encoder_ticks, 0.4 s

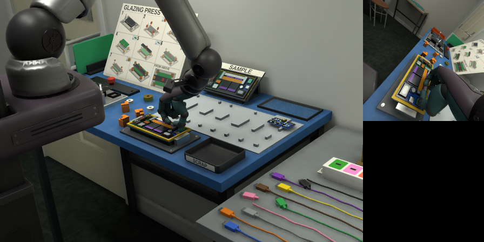R joints -12 61 -25 107 -103 -64 16, 416 58 27, -4 5 -100, -8 100 5, 3, tips 17 35 104, 18 61 108, 6 43 74, -10 40 66, -21 39 59. Torso joints 762. Base. Camera -308 -952 617, 54 73 -42, 78 -63 -8
1916,2744,1766,3262,875,1323,2228,3,17,35,104,18,61,108,6,43,74,-10,40,66,-21,39,59,762,0,0,2048

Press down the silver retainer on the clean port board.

1926,2769,1774,3250,885,1327,2214,6,17,32,107,18,61,108,6,44,74,-10,40,65,-21,39,59,762,0,0,2048
